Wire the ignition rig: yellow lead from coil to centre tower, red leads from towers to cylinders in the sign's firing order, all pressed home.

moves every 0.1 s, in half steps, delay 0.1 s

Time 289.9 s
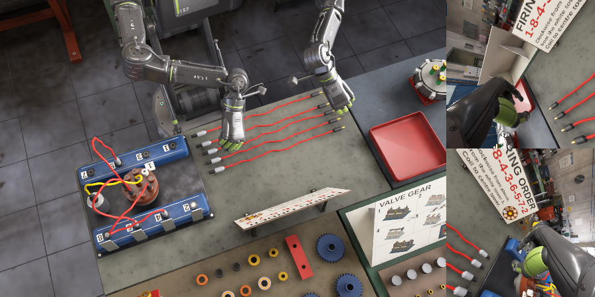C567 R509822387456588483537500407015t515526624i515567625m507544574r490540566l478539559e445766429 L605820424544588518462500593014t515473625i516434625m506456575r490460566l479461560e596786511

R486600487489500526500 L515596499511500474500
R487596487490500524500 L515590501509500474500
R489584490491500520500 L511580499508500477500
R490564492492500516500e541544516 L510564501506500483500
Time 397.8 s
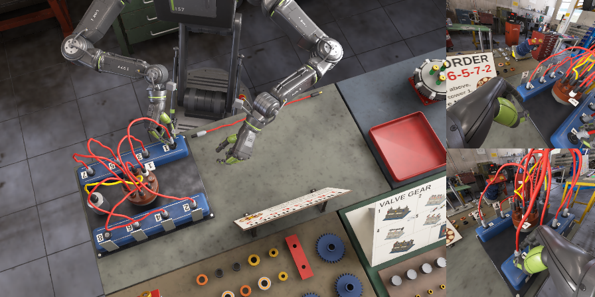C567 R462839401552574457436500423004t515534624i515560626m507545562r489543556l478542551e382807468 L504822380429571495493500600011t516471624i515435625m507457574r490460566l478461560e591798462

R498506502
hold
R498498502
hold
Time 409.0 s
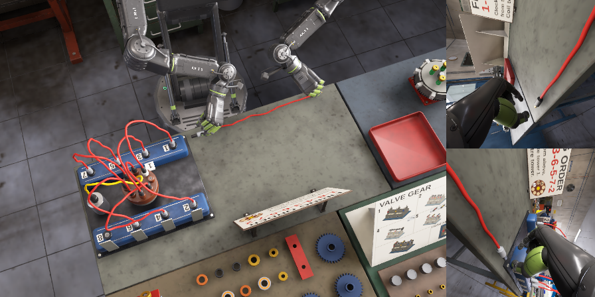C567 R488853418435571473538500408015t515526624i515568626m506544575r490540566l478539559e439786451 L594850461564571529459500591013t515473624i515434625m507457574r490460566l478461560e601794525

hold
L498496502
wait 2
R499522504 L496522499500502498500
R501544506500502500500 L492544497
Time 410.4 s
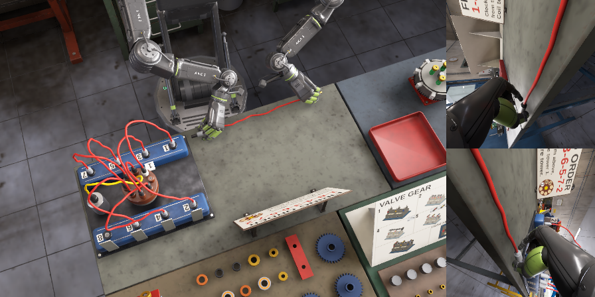C567 R489864419434570473537499407015t513526624i515567625m506544575r490540566l478539559e442794453 L593861460565571527460501592013t514473624i515433625m507457574r490460566l478461560e599799523

Rt502505500i501495500 L498506502t502495500i501504500
R496506501i501495500 L498502502t501495500
R496502501i501494500 L498500502i500504500
Rt501505500i501493499 L497500504t501495500i501506500
R493502503t501504500i501492499 Lt501496500
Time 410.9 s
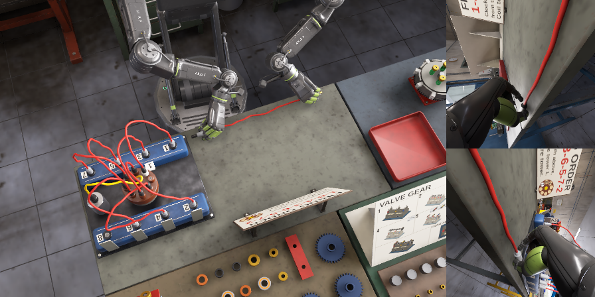C567 R489864419434570473537499407011t514529624i515565626m506544574r490540566l478539559e442794453 L593861459565571528461501592009t514469624i515435626m507457574r490460566l478461560e599799523

R493502505t501504500 Lt501496500i501507500
Rt501504500i501493499 Lt500495500i501508499
Rt501500500i501497499 Lt500495500i501509499
Rt501504499i501493498m500500499 Lt500499500i501506499
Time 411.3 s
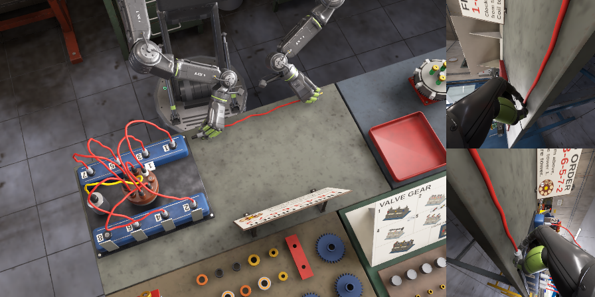C567 R489864419435571473537499407005t514533624i515562626m506544574r490540566l478539559e442794453 L593861459565571527461501592003t515466625i515438626m507457574r490460566l478461560e599799523

Rt501508497i502489496m500500497r500500497l501500497 Lt501496498i501509497m499500499r500500499l501500499
Rt501509497i502488496 Lt501491497i502512496m500500497r500500497l501500497
R494494501502500498500t501511497i502486496m500500497r500500497 L497494504500500502500t502487495i503515494
R486458498506502487500t502518494i503480493m500500497r500500497l501500497e466466486 L487454494496502513500t503480492i504521492m500500497r500500497
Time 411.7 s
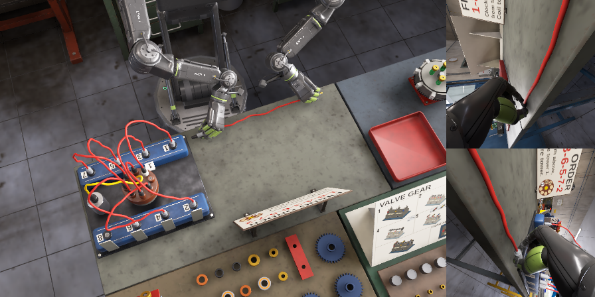C567 R489864419434571473537499407004t515534624i515561625m506544572r490540564l479539557e442794453 L593861459565571527461501592002t515465624i515440626m506456573r490460565l479461559e599799523

R479414491508502473500i503481493m500500497e431442479 L474410484492502527500t502480492m500500497r500500497l501500497
R474392486512502465500t502516494i503484494m500500497r500500497e414432480 L465392476488502535500t502482494i502517494m500500497
R474398486512502463500t502514495i502487495m500500497r500501497l500500498 L461398475488502537500t501490497i500511496m500500497r500500497e514458514
R478406486512502461500t502516494i503484494m500500497l500500498 L461406475488504537500m500500497r500500497l500500498e509464510
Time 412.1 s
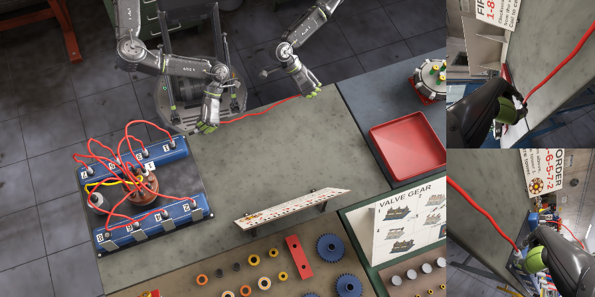C567 R486850417447582478536499407003t514533624i516559625m507544569r490540561l479539555e429784450 L588847456553582522462499592001t515464624i517440626m506456569r490460561l479461555e602792526

R480408487512504461500t502518494i503482493m500500497r500501497l500501498 L462406472488504537500m500500497l500500498e507462505
R480414487514504464500t502511497i502489496m500500497 L460414471488502537500m500500497r500499497l500500498
R482412487512502463500t501509498i501491497m500500497r500501498l500501499 L458412471488502537500
R482410487512502461500l500501499 L456410471488504537500m500499497l500499499
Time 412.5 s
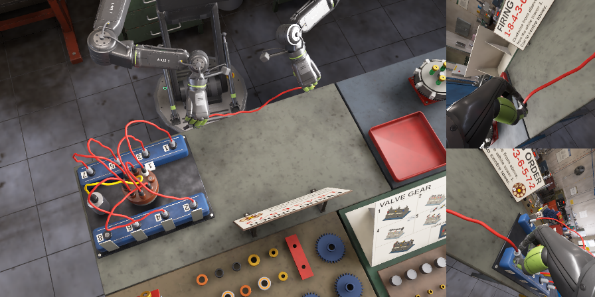C567 R483831414471595487533498406004t514533624i516559625m507544565r490541557l479540552e412776450 L579829450529595514465497594002t515465624i516440626m507456566r490460559l479461553e603785528

R484412489512502461500m500501498r499501499 L454412470488504537500
R485412492512502463500t502510497r499501499l500501499 L452414470488502537500t502489497r499499499l500499499
R487412492512502463500e457480515 L453414468488502539500
R491414492512502463500 L451418468488502537500
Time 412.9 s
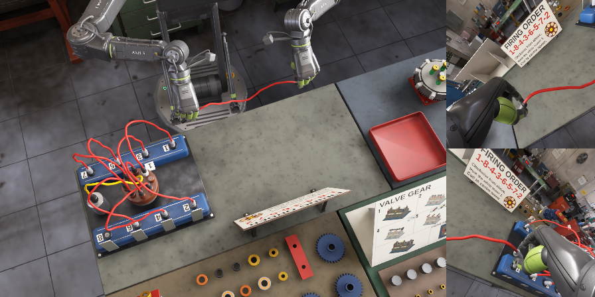C567 R481812411498600496531497405005t514533624i516559625m507545563r490542556l478541551e399772453 L568810443502600504468497595002t515465624i516440626m507455563r490459557l479460552e603781525

R493416493512502461500 L447420467486502536500r500498499l500499499
R495424493512504461500 L443428464486502538500
R497432495512504463500 L443436464488502537500
R501440496512502463500 L441444464488504537500e485498469
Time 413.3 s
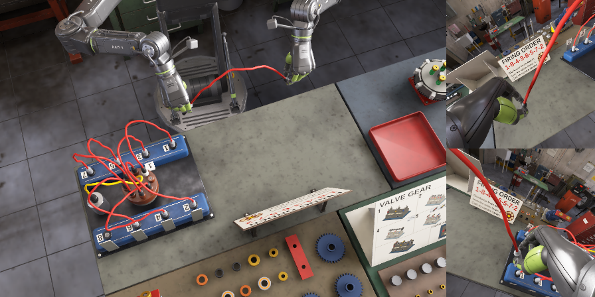C567 R480795409525597505528498404005t515533624i516560625m507545562r490542556l478541551e391770456 L556793435475597495471497596002t515465624i516441626m507455563r490457556l478459551e600778520

R502448498510502463500 L439452464486504536500e484500471
R504456499510502463500 L437458461486502538500t502487496
R504460499512502461500 L435464461488502539500t502488496i502510497
R506464499512502463500 L437468461488502537500
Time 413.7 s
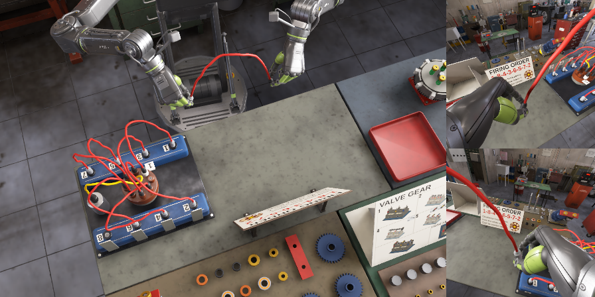C567 R482783408550586512526498403005t515533624i516560625m507545562r490542556l478541551e387772458 L542782426450585488474498597002t515465624i516441626m507455563r490457556l478459551e597779514

R506468499511502467500 L441472464489502533500
R504478501506502479500 L463482480493502521500
hold
L501496504
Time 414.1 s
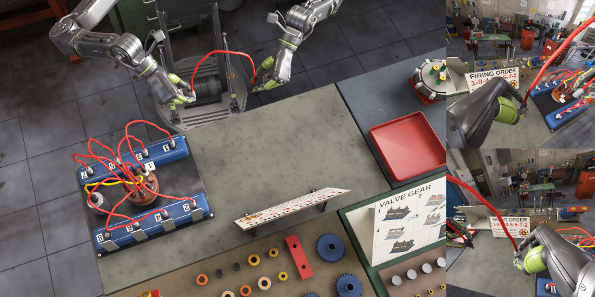C567 R484777407568571517524500403005t515533624i516560625m507545562r490542556l478541551e385776459 L530777419432571484476499597002t516464624i516440626m507455563r490457556l478459551e593782508

hold
hold
hold
R500500502 L500500502
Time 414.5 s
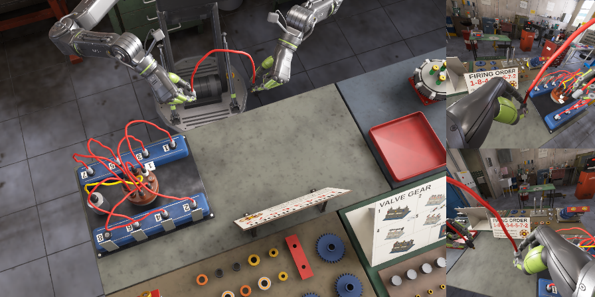C567 R484776408569571517524500403005t515533624i516560625m507545562r490542556l478541551e385776459 L530776419431571483476500597002t516464624i516440626m507455563r490457556l478459551e593782508

R501500504 L499500504
R501500504
hold
hold
hold
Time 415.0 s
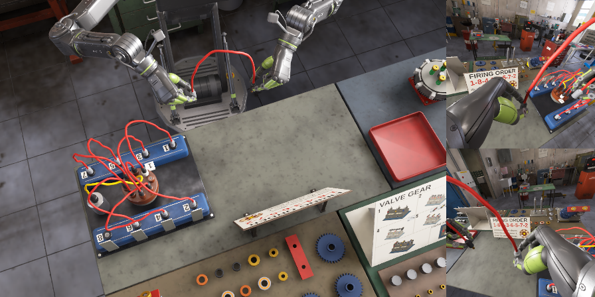C567 R484777408569571517524500403005t515533624i516560625m507545562r490542556l478541551e385776459 L530777419431571483476500597002t516464624i516440626m507455563r490457556l478459551e593783508

B502498500
B509492502
B518482504
B527473507
B535465508
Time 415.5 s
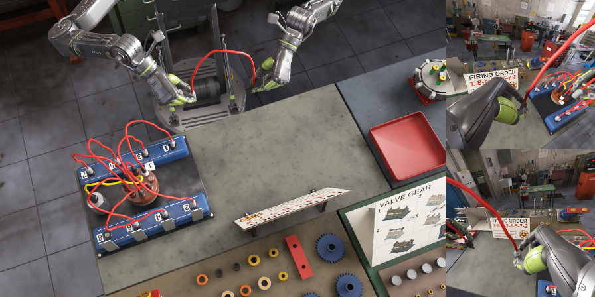C567 R484776405568571517525499403005t515533624i516560625m507545562r490542556l478541551e383776454 L529776417431570482476500597002t516464624i516440626m507455563r490457556l478459551e591783504

B542460509
B545457509
B546456510
B544457511
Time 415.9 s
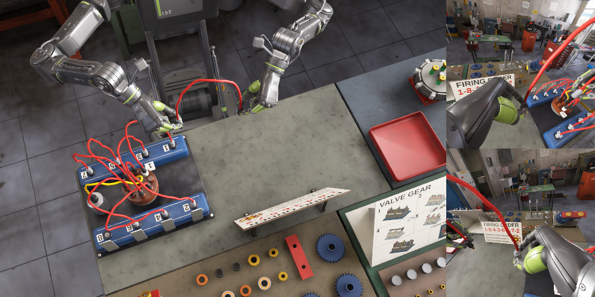C567 R474777383568571519527500404005t515533624i516560625m507545562r490542556l478541551e374776431 L519777395432571481473500596002t516464624i516440626m507455563r490457556l478459551e580783487

R500494508500500500500 B541460510
B536465508
B529472506
B520480504
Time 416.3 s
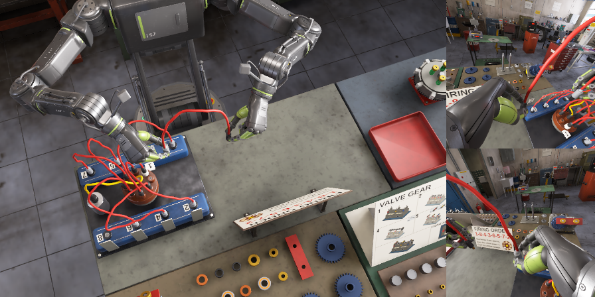C567 R466777361568570521530500405005t515533624i516560625m507545562r490542556l478541551e365776407 L511777375433571479470500596002t516464624i516440626m507455563r490457556l478459551e570782469

Rt500510497r500501500 B511489503
hold
hold
hold
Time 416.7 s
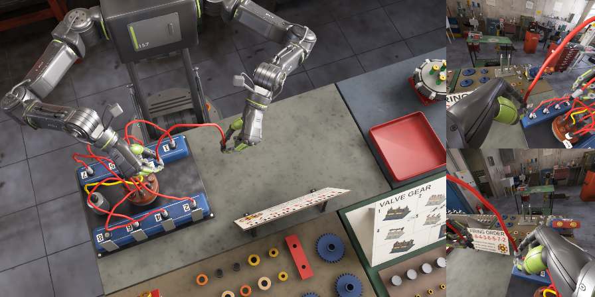C567 R464777354567570522531500405005t514533624i516560625m507545562r490543556l478541551e362776399 L509777369433571479469500595002t516464624i516440626m507455563r490457556l478459551e567782463

hold
hold
R497502495
hold
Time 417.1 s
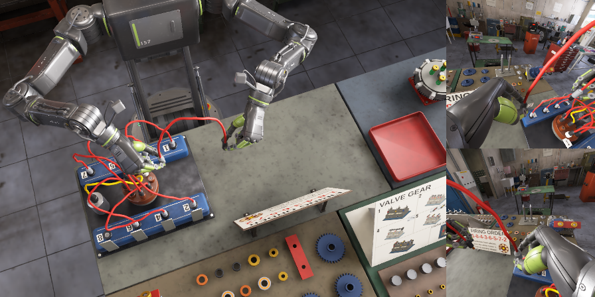C567 R465777355567571522531500405005t514533624i516560625m507545562r490543556l478541551e362776399 L510776370433571479470500595002t516464624i516440626m507455563r490457556l478459551e566783463

hold
hold
hold
hold
